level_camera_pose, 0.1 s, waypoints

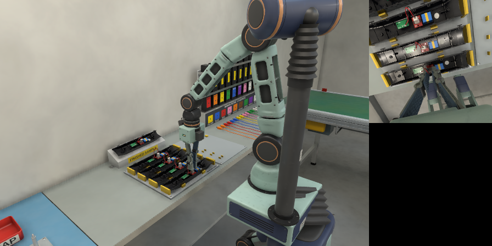R 13 588 995, -1 100 -1, 68 2 74, 10. Base. Camera 1448, -1 37 93, 100 3 0
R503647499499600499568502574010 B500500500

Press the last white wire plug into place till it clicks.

R503647499499600499568502574000
